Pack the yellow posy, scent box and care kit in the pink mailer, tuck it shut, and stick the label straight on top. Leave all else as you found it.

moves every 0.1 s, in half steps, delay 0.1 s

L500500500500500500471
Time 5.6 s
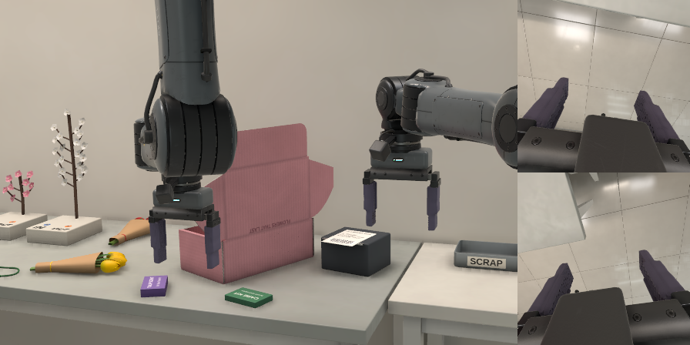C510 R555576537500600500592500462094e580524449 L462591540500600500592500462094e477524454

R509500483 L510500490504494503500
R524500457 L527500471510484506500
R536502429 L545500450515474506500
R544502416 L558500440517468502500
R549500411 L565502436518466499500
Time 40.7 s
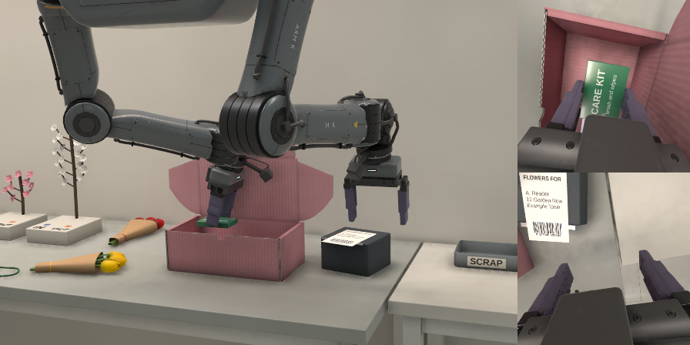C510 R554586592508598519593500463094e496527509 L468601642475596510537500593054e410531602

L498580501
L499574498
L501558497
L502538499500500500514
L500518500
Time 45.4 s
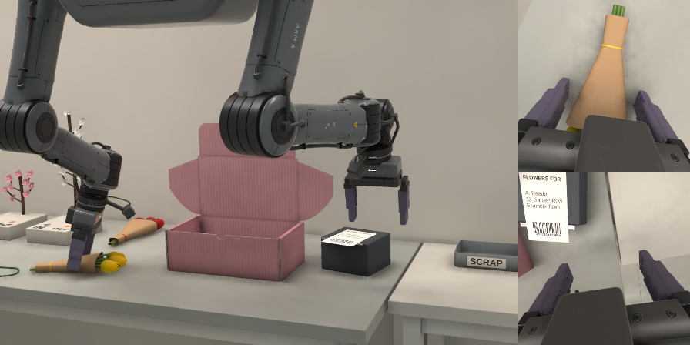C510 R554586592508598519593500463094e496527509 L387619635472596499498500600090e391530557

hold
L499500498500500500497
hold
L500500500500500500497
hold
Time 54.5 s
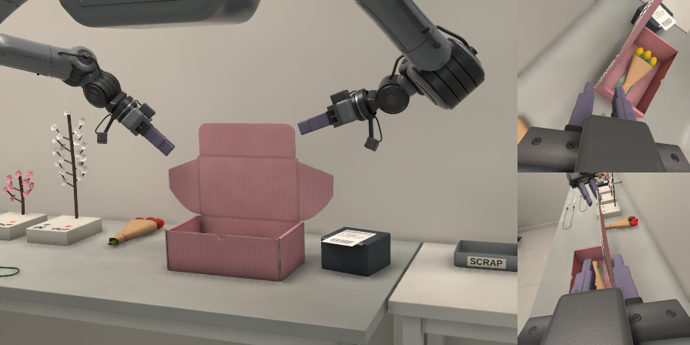C510 R518543640413534535537500593028e575512542 L438558668572570496498497400028e341489620

L480520525506546499500
L487524518504538500500
L504528507502524499500
L520528498500510500500
L516522491
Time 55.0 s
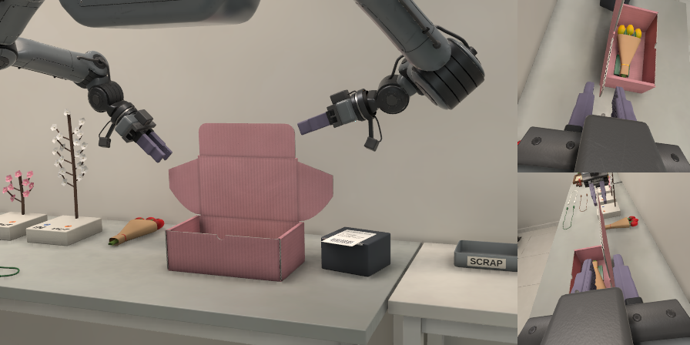C510 R518543640413534535537500593028e575512542 L436564673568569475465501406028e351492631

hold
hold
hold
R478510510500500500495 L517518493500500500495
R455518518 L533536486502500499500
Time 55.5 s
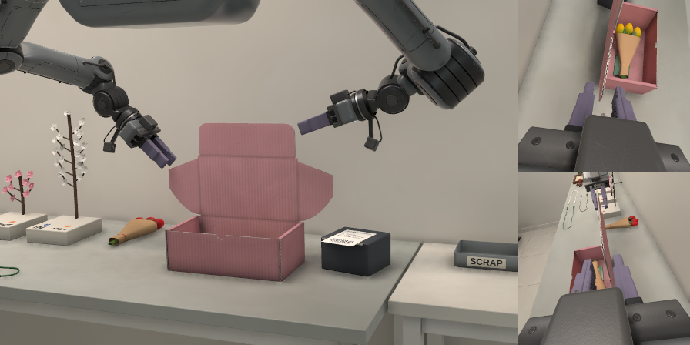C510 R518544640413534535537500593028e574513543 L438567672567570474464501407028e354495631

R450518517 L537538484
R459516513502500499495 L533530489
R478510510 L519518494500498500495
R493502504500500500496
R500500500 L498500501501500502496
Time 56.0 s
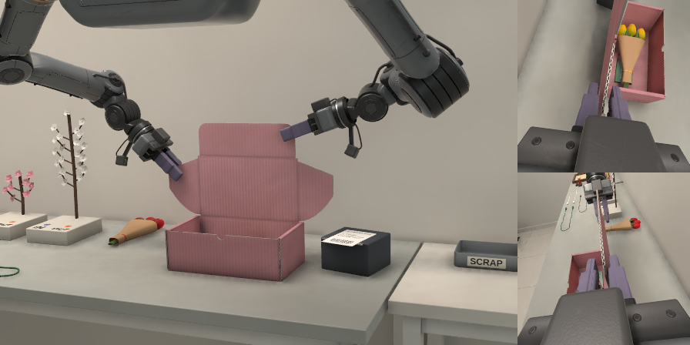C510 R508548644413534535537499593014e570516546 L446575669568569475464501407018e358499631

R500500500500500500496
L500500500500500500496
R500500500500500500497
L500500500500500500497
R500502500499500498497
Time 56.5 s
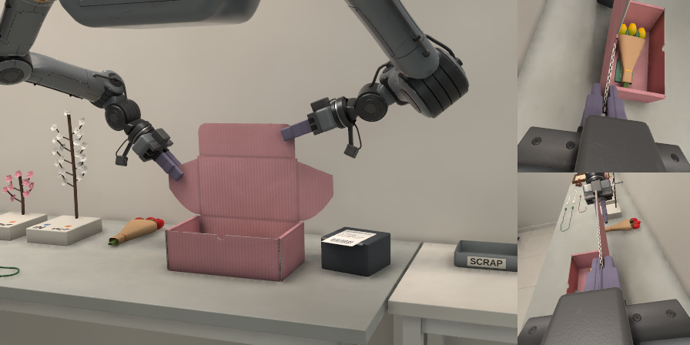C510 R508547644413534535537499593003e570516546 L445575669567570475464501407010e358499631

hold
hold
R500502500499500498505 L500500500500500500497
hold
hold
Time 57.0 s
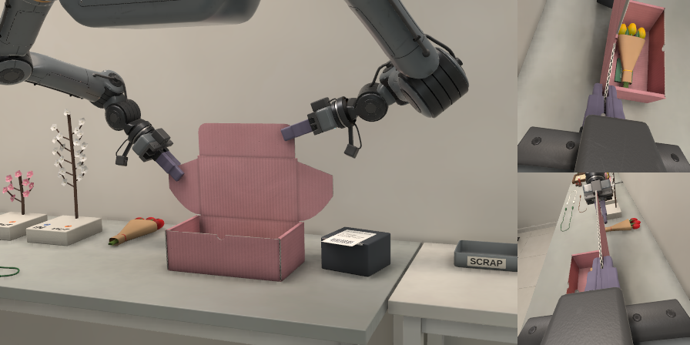C510 R508547644413534535537499593002e570516546 L445575669567570475464501407006e358499631

hold
hold
hold
R500502496507500496500
R497502490517500493500
R495502487524500489500
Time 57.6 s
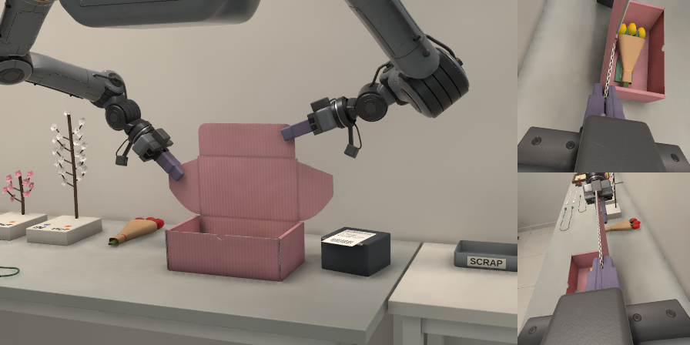C510 R508547644413534536537495593002e570516544 L445575669567570475464501407006e358499631

R495504487527500487500
R495504487532500487500
R494506485533500486500
R494508485533500486500
R495508487535500485500
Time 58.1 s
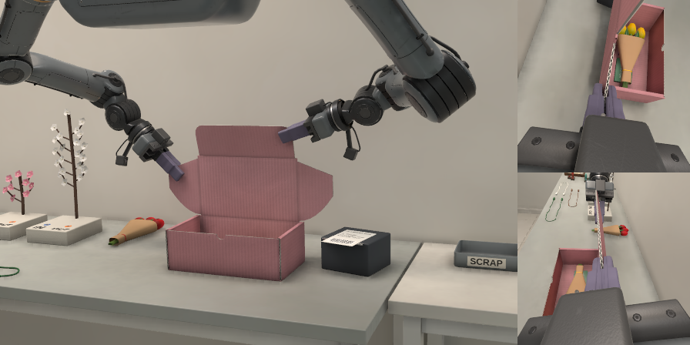C510 R506548640417532546535466587002e570517533 L445575669567570475464502407006e358499631

R495510487535500485500
R495510487535500485500
R495512487535498485500
R496512489535498485500
R496514489534500488500
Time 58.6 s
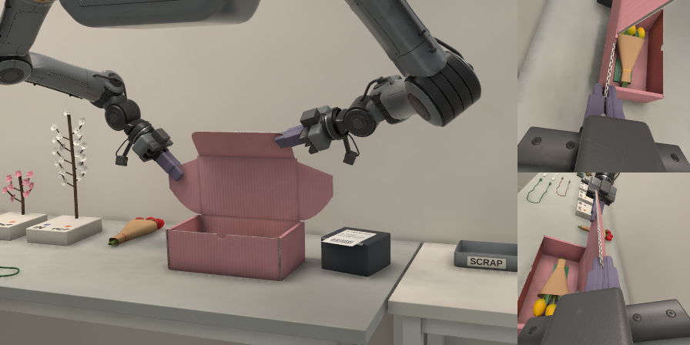C510 R505550636421527555528436571002e568517523 L445575669567570475464502407006e358499631

R496514489534500488500
R497516490533500486500
R497516490533500486500
R498516492533500486500
R498516492533500486500
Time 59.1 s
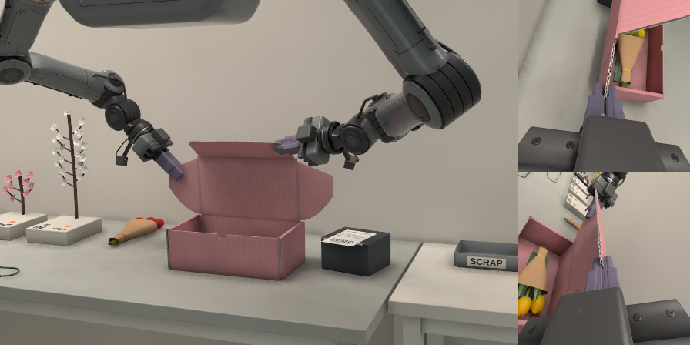C510 R504554634424518562520415549002e567518518 L445575669567570475464502407006e358499631

R499518494533500486500
R498518497533500486500
R498518497533500486500
R499518498533500486500
R499518498533500486500
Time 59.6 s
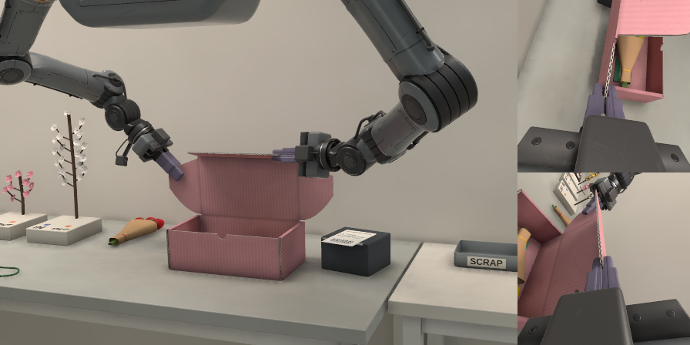C510 R503558632425507566508402520002e565518517 L445575669567570475464502407006e358499631

R500518500533500486500
R500518500533500486500
R501518502533500486500
R502518503533500486500
R502516503533500486500
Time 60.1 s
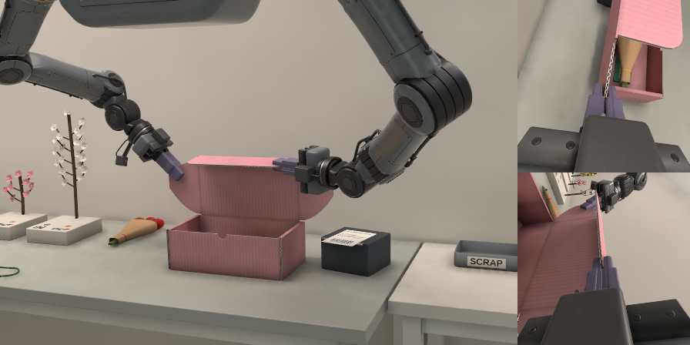C510 R503563632425494566494401484002e563520522 L445575669567570475464502407006e358499631

R501516506533500486500
R501516506533500486500
R502516508533500486500
R502514508529500486500
R503508505518500492500
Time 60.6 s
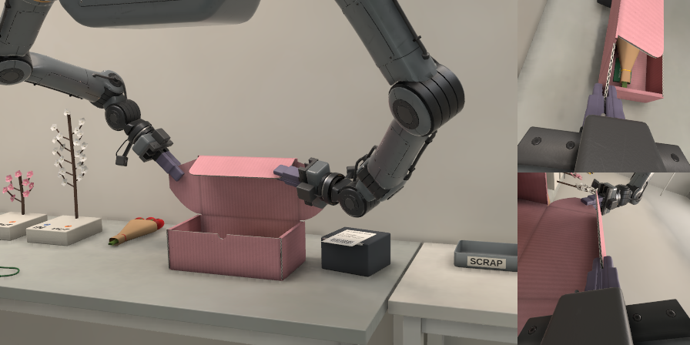C510 R504567633424484563483411457002e563521529 L445575669567570475464502407006e358499631

hold
hold
R498494497484500504500
R497486495467500511526
R497480490457500517500e495498450
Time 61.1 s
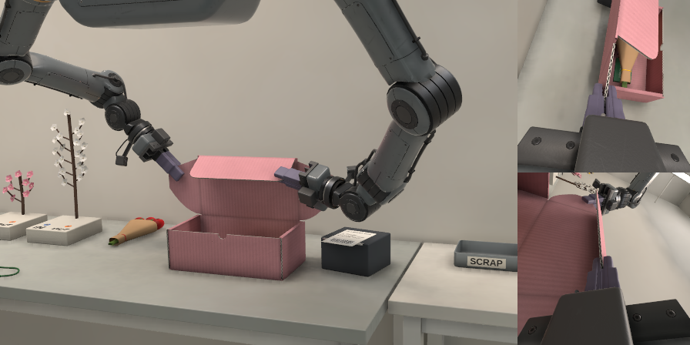C510 R504567634424483562482413454002e563521531 L445575669567570475464502407006e358499631

R498478492452500520500
R497476495450500521500
R498474497450500521500
R499474498449500519500
R503476501451500518500
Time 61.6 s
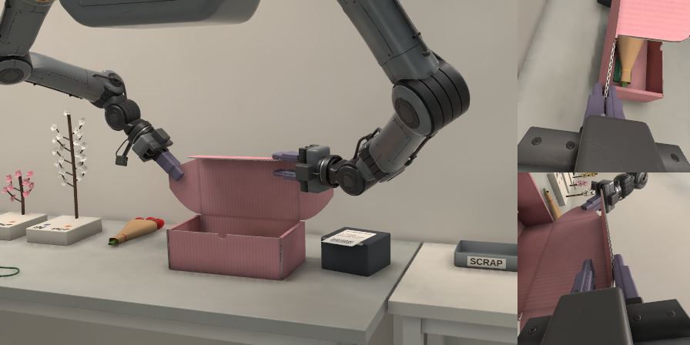C510 R503561632425499567500400499028e563520519 L445575669567570475464502407006e358499631

R507476501453500519500
R512476498457500517500
R528476484465500515500
R543478474470500512500
R548486475468502509500
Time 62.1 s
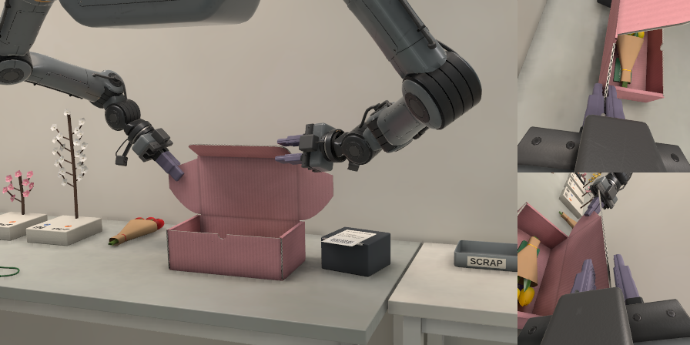C510 R507554631424515564516410540028e567516515 L445575669567570475464501407006e358499631

R545494486464504506500
R542508502456508504500
R544520512451510502500
R546526518448510501500
R548528517445510501500
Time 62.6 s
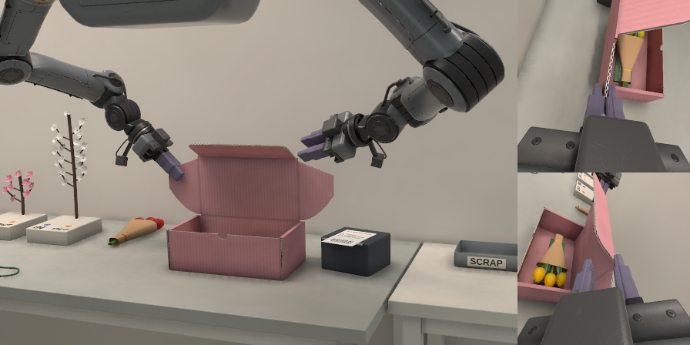C510 R521556629427537557525436573028e576510517 L445575669567570475464501407006e358499631

R547526515444512499500
R545526514444512499500
R539526513445510501500
R535524510447510500500
R525518504458508498500
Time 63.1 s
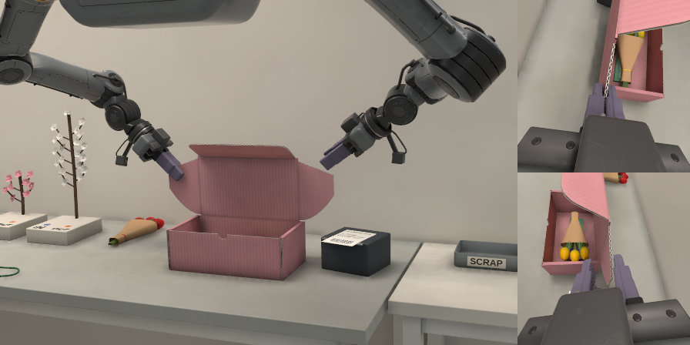C510 R533563633432563538534481592028e580508535 L445575669567570475464501407006e358499631

R514512501469506499500
R506508499484502500500
R501502502496500500500
hold
hold
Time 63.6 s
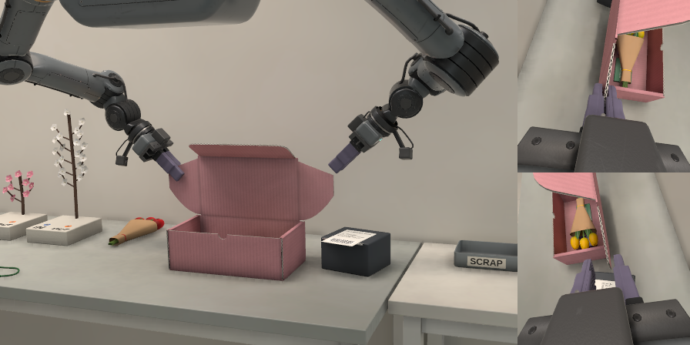C510 R536565633433569528537499593028e580507542 L445575669567570475464501407006e358499631

R490514510502498499500
R478528519502496499495
R472530520
R474526515
R474526510500500500495
